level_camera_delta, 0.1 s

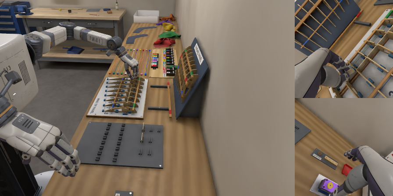R -218 383 327, 0 100 -1, 100 0 -7, 96, tips 15 -12 123, 21 106 124, 4 106 125, -13 107 122, -28 104 102. L -88 577 1140, 5 100 -2, -91 5 40, 0, tips 15 -40 124, 23 -54 125, 6 -53 125, -10 -42 56, -22 -41 51. Base. Camera 646, 0 54 84, 100 -1 0

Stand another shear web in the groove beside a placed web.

R500500500 L501502499503504499501t501487495i499507497m499508496r500500500l500500500 B500500500
